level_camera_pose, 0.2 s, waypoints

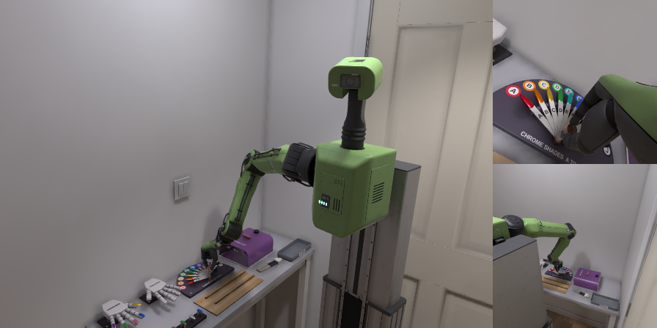R -132 828 1378, -1 100 1, -79 -1 61, 5, tips 16 32 124, 16 60 125, 7 45 64, -10 42 58. Base. Camera 902, 1 26 96, 100 -3 0
R467707594499600501421499561005t500500500i500500500m500500500r500500500 B500500500

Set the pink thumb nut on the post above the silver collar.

R467708594500600500420500560000t500506498i501494498r500499501
